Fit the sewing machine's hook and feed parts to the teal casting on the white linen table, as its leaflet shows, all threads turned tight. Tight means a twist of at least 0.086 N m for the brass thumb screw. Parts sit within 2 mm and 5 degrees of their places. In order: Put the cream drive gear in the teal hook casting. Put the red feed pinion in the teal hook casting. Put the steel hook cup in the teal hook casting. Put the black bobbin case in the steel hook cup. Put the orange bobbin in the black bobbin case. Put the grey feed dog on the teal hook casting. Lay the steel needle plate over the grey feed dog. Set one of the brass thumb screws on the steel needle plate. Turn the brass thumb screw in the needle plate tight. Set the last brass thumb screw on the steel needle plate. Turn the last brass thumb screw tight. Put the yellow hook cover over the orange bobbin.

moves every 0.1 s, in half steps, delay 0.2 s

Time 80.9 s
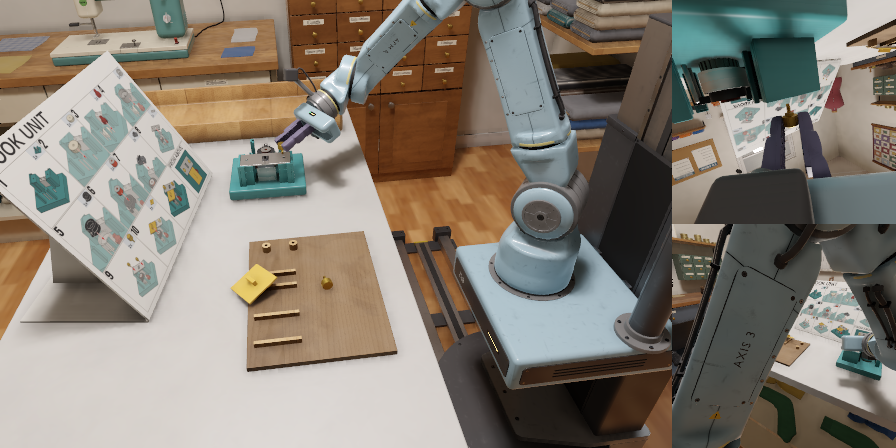C535 R465608475425542448557500418015e557533470

R500512500
R500514500
R500514500
hold
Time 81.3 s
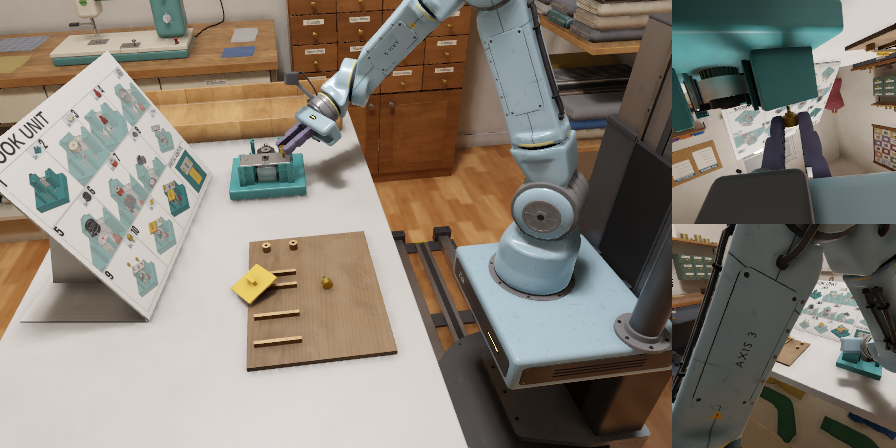C535 R466610475426542448557500418015e556533470

hold
hold
R500500498500500500510
R500500498500500500509
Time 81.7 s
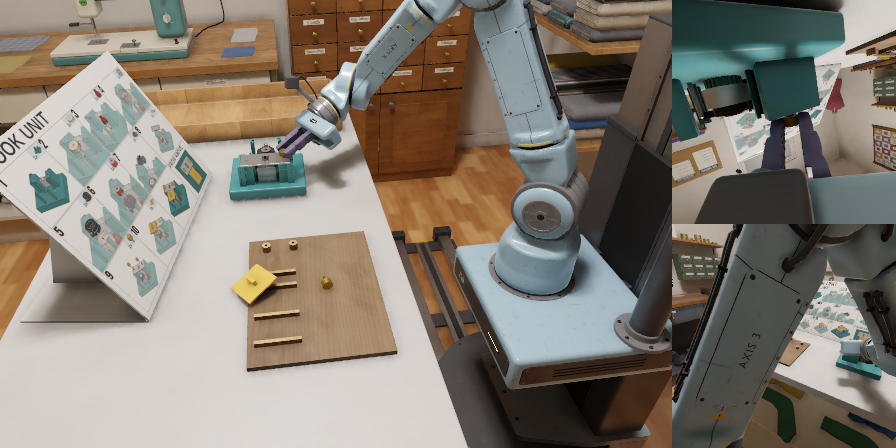C535 R466611475426542448557500418015e555533471

hold
hold
R500500500
R498500504
R496502504502500498500
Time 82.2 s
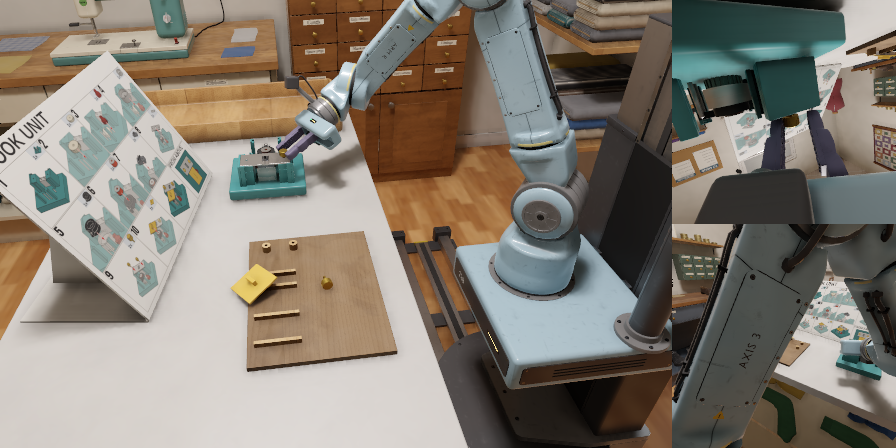C535 R466611475426542448557500418024e555533471

R498502502506500494500
R500500500512500484500
R500500500517500474500
R500502500521500467500
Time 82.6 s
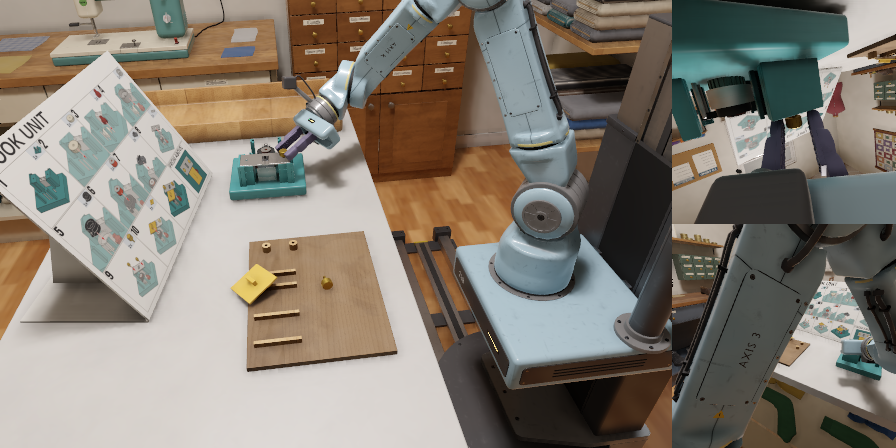C535 R465612475428549450557500418024e555533469

R502502502525500463500
R502500502527500461500
R500500500527500461500
R500502500529496461500
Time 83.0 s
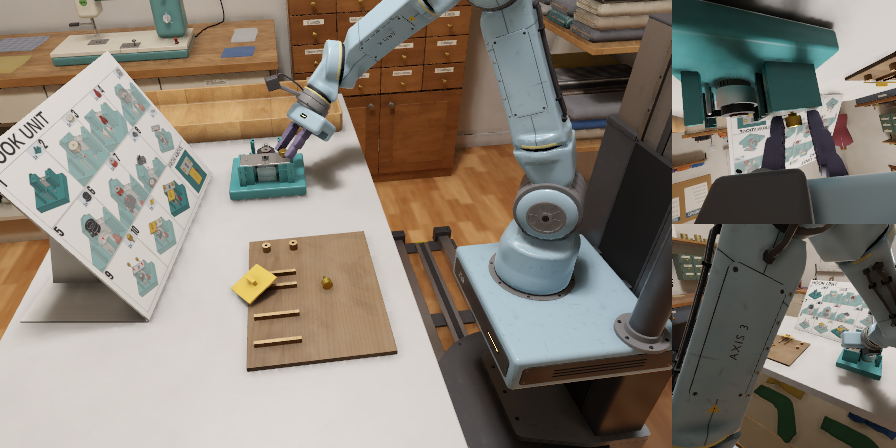C535 R465612476445574461558500418024e556532463

R500502500529488463500
R500502500531474463500
R500500500533456465500
R498502496535438469500
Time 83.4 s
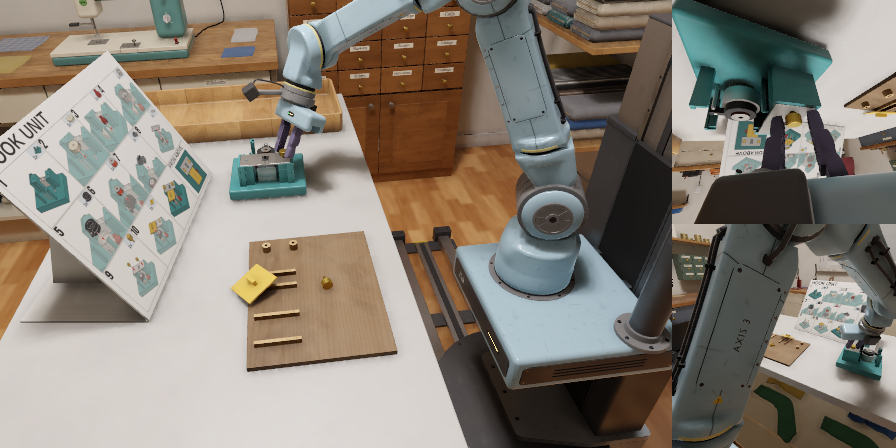C535 R465612476472593476566500425024e550533458

R498502494537420477500
R498502492534408485500
R498500490524404491500
R500500490512404496500
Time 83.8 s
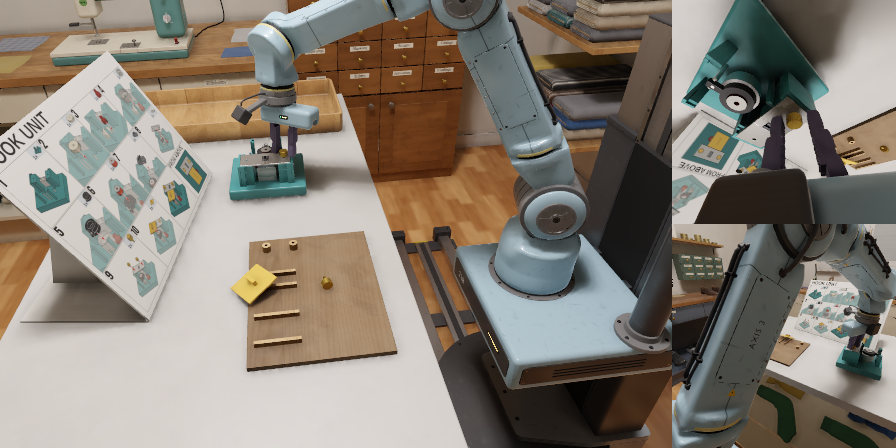C535 R465612474497600495596501474024e542537456

R502502492504402498500
R504502492502404500500
R506500490500404500500
R508500492500404500500
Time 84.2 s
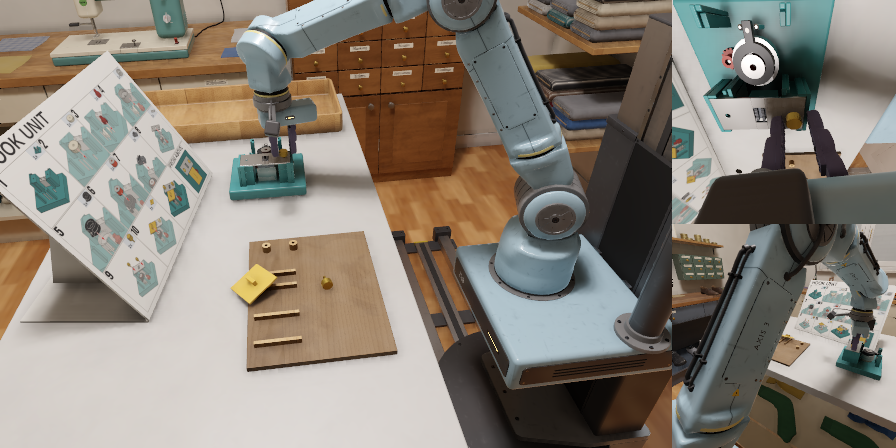C535 R465612473500600500589500546024e542537457

R508500496500404500500
R508500496500404500500e511498522
R508500496500404500500
R508500500500404500500
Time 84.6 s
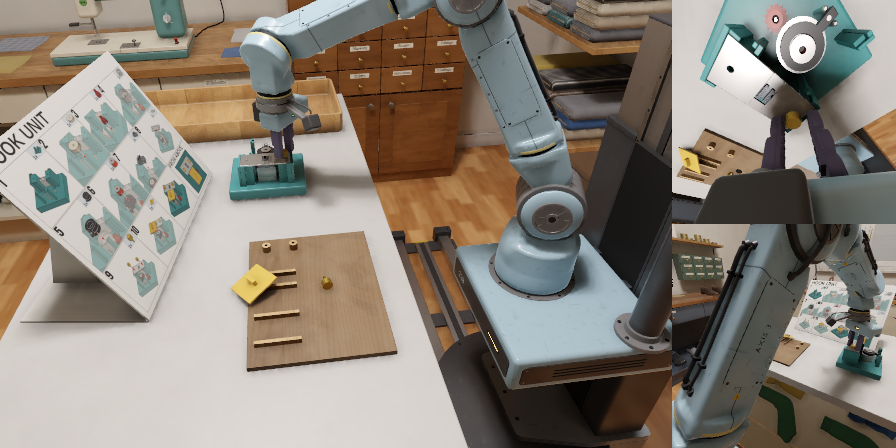C535 R467612471500600500534500594024e544536461

R510500500500404498500
R510502502500404498500
R508500504500402500500
R508500506500404500500
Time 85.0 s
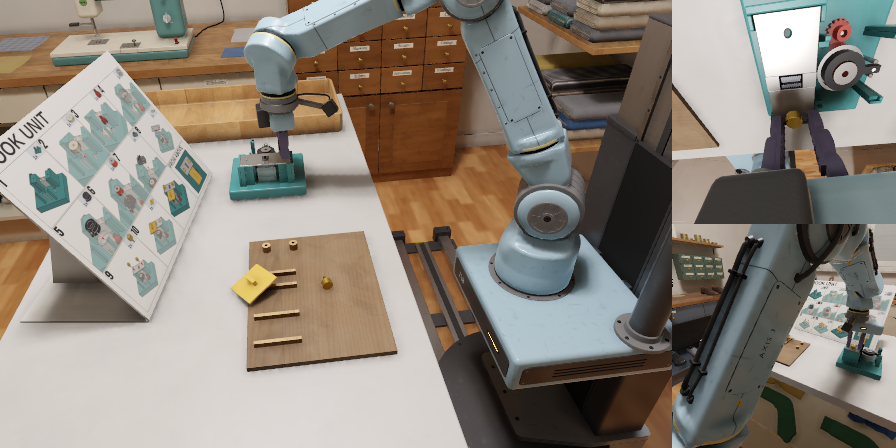C535 R469612471501600500462500592024e546536464

R506500506500404500500
R504500508498406500500
R504500508498404500500
R502502508500414500500
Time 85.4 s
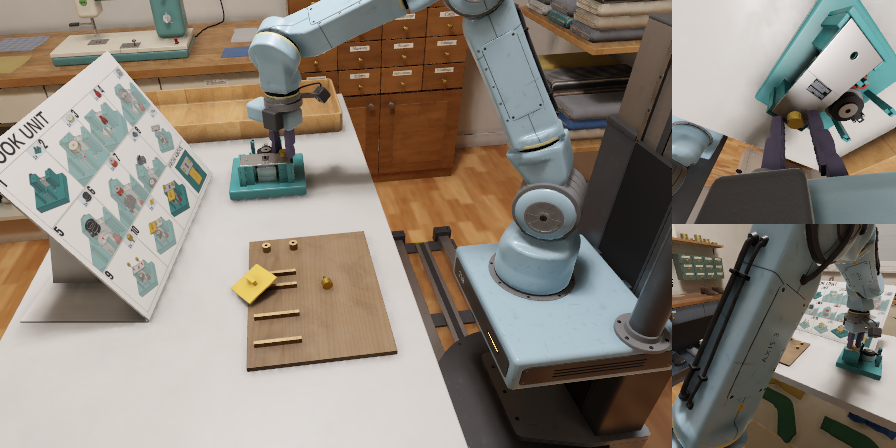C535 R470612472500600500410500543024e548536468

R500500506500428500500
R500500506500446500500e501504520
R500500504500466500500
R500500502500482500500
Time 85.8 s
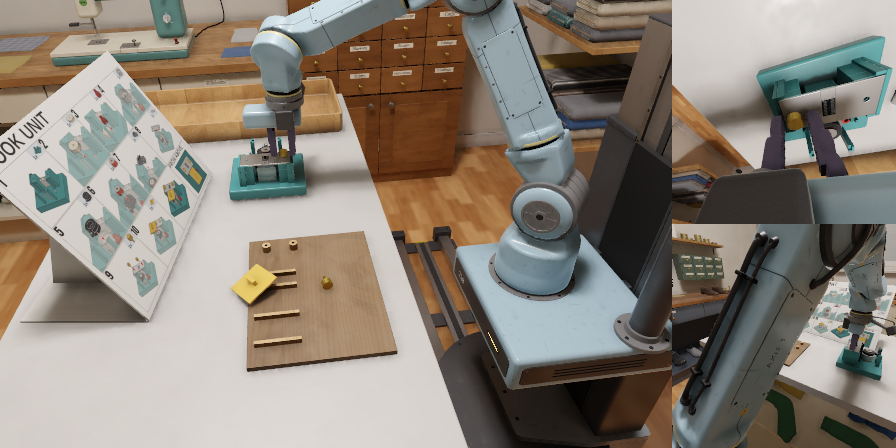C535 R470612474500600500401500488024e549537472

R500500500
hold
hold
hold
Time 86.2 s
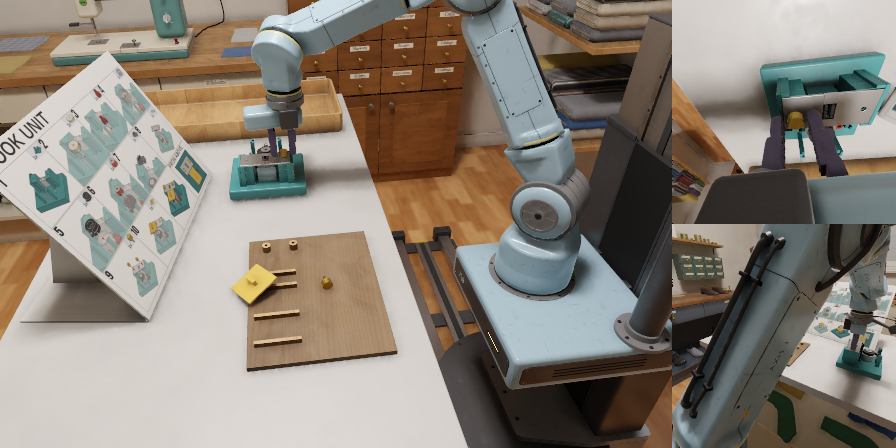C535 R470612474500600500402500480024e549537473

R496500498500500500496
R492500496500500500487
hold
hold
hold
